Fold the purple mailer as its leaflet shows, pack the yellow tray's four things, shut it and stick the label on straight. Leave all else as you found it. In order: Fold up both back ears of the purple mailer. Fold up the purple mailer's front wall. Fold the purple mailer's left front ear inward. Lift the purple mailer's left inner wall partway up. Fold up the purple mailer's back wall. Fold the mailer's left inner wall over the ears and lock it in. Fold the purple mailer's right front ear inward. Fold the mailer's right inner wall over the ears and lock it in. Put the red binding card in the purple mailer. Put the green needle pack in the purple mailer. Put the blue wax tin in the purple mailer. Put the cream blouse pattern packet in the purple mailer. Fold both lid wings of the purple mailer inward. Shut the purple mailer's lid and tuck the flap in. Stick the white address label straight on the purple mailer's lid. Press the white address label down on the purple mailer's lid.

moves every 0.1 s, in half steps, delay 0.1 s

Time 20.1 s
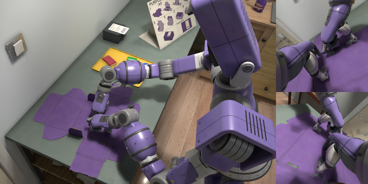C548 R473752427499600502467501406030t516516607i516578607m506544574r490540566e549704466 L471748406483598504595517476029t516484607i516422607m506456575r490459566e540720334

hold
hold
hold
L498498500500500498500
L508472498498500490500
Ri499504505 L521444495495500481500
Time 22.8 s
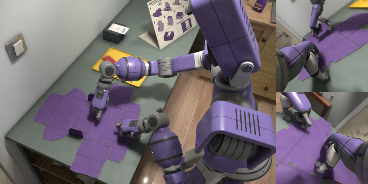C548 R474745428501600505468505405042t515508618i515586618m506544574r490540566e548702468 L505748401491600503596509473029t516484607i516422607m506456575r490459566e558725325

R491514504488506503500
R493520504490504502500
R499518502
R500518500
R500518500
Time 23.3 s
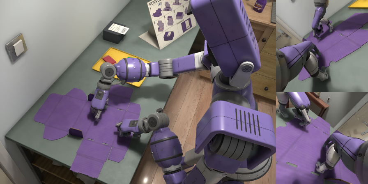C548 R472748428500600499465499406042t515508618i515586618m506544574r490540566e549703467 L505748401491600502596509473029t516484607i516422607m506456575r490459566e557725325

hold
R502514500
hold
hold
R502516500 L500518500
R502520500t500499500 L500532498e504500491
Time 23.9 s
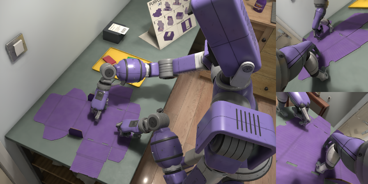C548 R472749428499600500465500406041t515509617i515586618m506544574r490540566e549703467 L505748401491600503596509473029t516484607i516422607m506456575r490459566e558725325

R502522500 L500526498e500500492
R502526500i501500500 L496510501e498500499
L490506502
R504526501t499500501 L484506504
R506526501498500499500 L481506505
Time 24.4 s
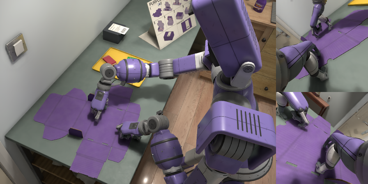C548 R472749428499600500465500406042t515508616i515585618m506544574r490540566e549704467 L505752401492600502596509473029t516484607i516422607m506456575r490459566e558725324

R508526498t499500502 L483506504
Ri501500501 L486506503
hold
Rt502500502
hold
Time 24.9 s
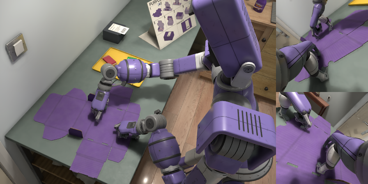C548 R473749428498600501464500407042t513507617i515585618m506544574r490540566e550704467 L503752402492600502596508473031t516485607i516422607m506456575r490459566e556725325

Rt503500502
R506530501t503501501 L488508501
R508534500 L486506501501498504500t501498500
Rt504501501 L486496501504498516500
R508534500 L488486503508500531500t501497499
Rt506500501 L488478503511500538500
R510534500 L489474505511500538500t501496498
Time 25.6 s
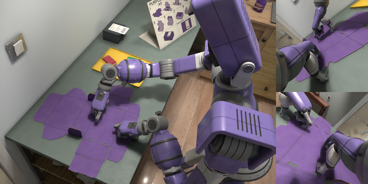C548 R473749428498600501464500407042t512508617i515586618m506544574r490540566e550704467 L502751401482598504595518473032t515486608i516422607m506456575r490459566e558725323

Rt507500501i501499501 L489472505511500538500e518496479
Rt508500501 L489470507511500536500t502495498e513496485
Rt509500501 L483468508t502497498
Rt509500501 L481468507500500498500t500501500
Rt510500501 L469464508495498481500
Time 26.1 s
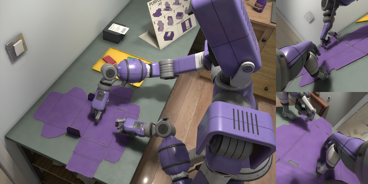C548 R472749428498600500465500406042t512509617i515586618m506544574r490540566e550704467 L499742403455588512585547476027t517482606i516422607m506456575r490459566e561724319

L457468509492500469500t499502501
Rt511500501i500498501 L444480506490500466500
Rt511500501 L434496498490500466500
Rt512499501 L427502495494500475500e436480524
Ri500497501 L424504500e446480515
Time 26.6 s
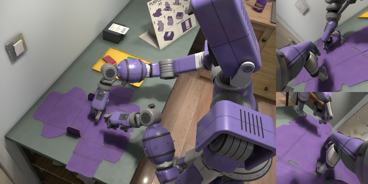C548 R472749428497600500465499406042t513509617i515586618m506544574r490540566e550704467 L486737403481598505594520474029t516484607i516422607m506456575r490459566e545722330

Rt512499501 L428516507500500498500
Rt512499501 L439530513
L460532512
Rt512500500 L475528508500500500500
Ri500497500 L488516503
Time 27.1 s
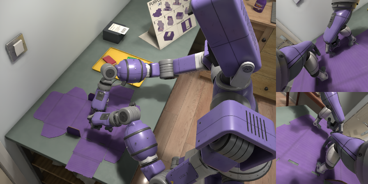C548 R472749428498600500466499406042t514508617i515586619m506544574r490540566e550704467 L472742405483599505595517474029t516484607i516422607m506456575r490459566e539719333

L496506501
Rt510499500
hold
R510532500t509499500i499496500 L505500497500502500500
R506520501t508499501 L537490483499506496500
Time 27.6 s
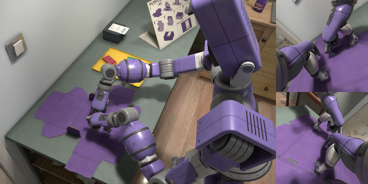C548 R473749428498600500466499406041t516509617i516586618m506544574r490540566e550704467 L471744405483598505595517473029t516484607i516422607m506456575r490459566e539719333

R505504503 L573482470498510492500
R501490504t506499501 L594492471498510490500e538508454
R497478503t503497502i500502504 L602510477496506493500e548510460
R495480497498504500500t496494506i501510507 L603530485496504493500
R496492493500504498500t495489507i500513506 L593542492498502492500
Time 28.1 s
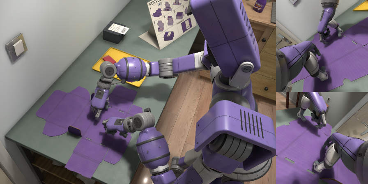C548 R472746428499600499465499406043t523507619i514585621m506544574r490540566e549703468 L492743399489599504594512467029t516484607i516422607m506456575r490459566e547722324

R496498491502504500500t493492505 L559530496
R496500491502506500500 L522512499
R498502490t497499500
R498500490500504500500
R496500491500506500500
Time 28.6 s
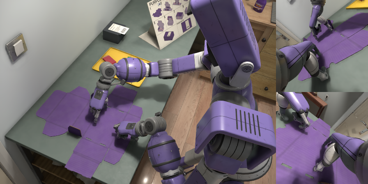C548 R471745426500600500460500408058t515497625i514597625m506544574r490540566e549703467 L503748398492600503594509466029t516484607i516422607m506456575r490459566e556724320

R496502491
R499510494502502500500
R500518498
R500522500
R500524500
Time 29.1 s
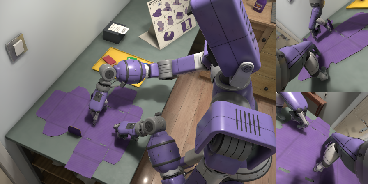C548 R471747424500600501458501409059t515497625i514597625m506544574r490540566e548704465 L503748398492600503594509466029t516484607i516422607m506456575r490459566e556724321

R502522500
R502528501i501500500
R502530501
hold
R505530503
hold
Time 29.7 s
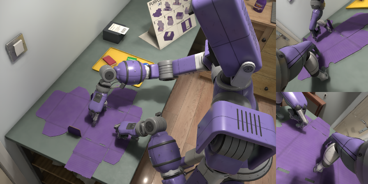C548 R470748424499600500458499409060t515495624i515596625m506544574r490540566e548704465 L503748398492600503594509466029t516484607i516422607m506456575r490459566e556724320

Ri501502500
Rt500502500
Rt499503500 L496500501
L494500501
hold
Ri501502500
hold
Rt499503501
L500504498500500502500
